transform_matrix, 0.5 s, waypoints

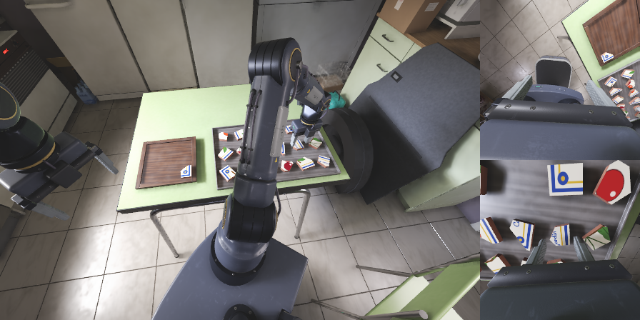R 46 -659 47, 1 0 -100, -68 -73 0, 55. L 373 -59 318, 0 0 -100, 0 -100 0, 110. Base. Head -60 55. Camera 7 -65 686, 28 -49 -82, -87 -49 0
right matrix: 0.730 -0.683 0.007 0.046 -0.683 -0.730 -0.002 -0.659 0.006 -0.003 -1.000 0.047; gripper: 0.055
left matrix: 1.000 0.000 -0.001 0.373 0.000 -1.000 0.001 -0.059 -0.001 -0.001 -1.000 0.318; gripper: 0.110
base: 0.000 0.000 0.000
head: -1.053 0.968

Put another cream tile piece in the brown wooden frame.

right matrix: 0.726 -0.688 0.003 0.046 -0.688 -0.726 -0.002 -0.659 0.003 -0.001 -1.000 0.029
left matrix: 1.000 0.000 0.000 0.373 0.000 -1.000 0.001 -0.058 0.000 -0.001 -1.000 0.318
base: 0.000 0.000 0.001
head: -1.052 0.968
